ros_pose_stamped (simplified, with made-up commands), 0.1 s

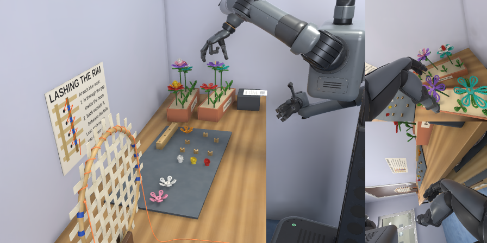R 217 -57 941, -34 83 44, 64 55 -53, 50, tips 17 13 124, 27 79 125, 6 80 125, -16 80 121. L 584 -99 1122, 0 0 -100, -83 -55 0, 92, tips 17 8 124, 29 -101 125, 6 -101 125, -13 -40 67. Base. Camera -25 1328 1491, 45 -79 -41, -88 -47 -5
right_pose: {position: {x: 0.2174, y: -0.0567, z: 0.9410}, orientation: {x: -0.417, y: -0.326, z: -0.228, w: 0.817}}
right_gripper: {position: 0.0500}
right_thumb: {thumb_x: 0.0172, thumb_y: 0.0134, thumb_z: 0.1238}
right_index: {index_x: 0.0265, index_y: 0.0795, index_z: 0.1248}
right_middle: {middle_x: 0.0056, middle_y: 0.0802, middle_z: 0.1247}
right_ring: {ring_x: -0.0156, ring_y: 0.0803, ring_z: 0.1212}
left_pose: {position: {x: 0.5839, y: -0.0995, z: 1.1224}, orientation: {x: 0.880, y: -0.474, z: -0.001, w: 0.001}}
left_gripper: {position: 0.0922}
left_thumb: {thumb_x: 0.0171, thumb_y: 0.0077, thumb_z: 0.1235}
left_index: {index_x: 0.0285, index_y: -0.1008, index_z: 0.1245}
left_middle: {middle_x: 0.0056, middle_y: -0.1012, middle_z: 0.1248}
left_ring: {ring_x: -0.0131, ring_y: -0.0403, ring_z: 0.0665}
base: {forward: 0.0000, left: 0.0000, turn_left: 0.000}

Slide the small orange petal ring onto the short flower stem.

right_gripper: {position: 0.0503}
right_thumb: {thumb_x: 0.0172, thumb_y: 0.0128, thumb_z: 0.1238}
right_index: {index_x: 0.0266, index_y: 0.0790, index_z: 0.1248}
right_middle: {middle_x: 0.0056, middle_y: 0.0807, middle_z: 0.1247}
right_ring: {ring_x: -0.0159, ring_y: 0.0798, ring_z: 0.1211}
left_pose: {position: {x: 0.5838, y: -0.0995, z: 1.1252}, orientation: {x: 0.880, y: -0.474, z: -0.002, w: 0.001}}
left_gripper: {position: 0.0923}
left_thumb: {thumb_x: 0.0172, thumb_y: 0.0078, thumb_z: 0.1237}
left_index: {index_x: 0.0288, index_y: -0.1007, index_z: 0.1246}
left_middle: {middle_x: 0.0056, middle_y: -0.1015, middle_z: 0.1247}
left_ring: {ring_x: -0.0132, ring_y: -0.0404, ring_z: 0.0661}
